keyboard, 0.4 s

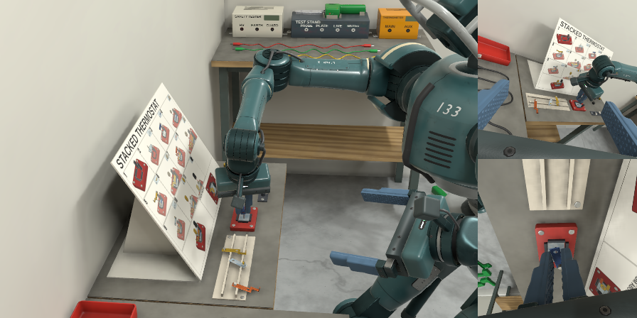R -6 696 1113, -1 93 38, -99 3 -11, 11. L 160 485 718, -78 23 58, 48 -37 79, 110. Base. Camera 754, -1 46 89, 100 2 0

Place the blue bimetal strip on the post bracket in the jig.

R> d2 w24 i2 e11 j2 x1
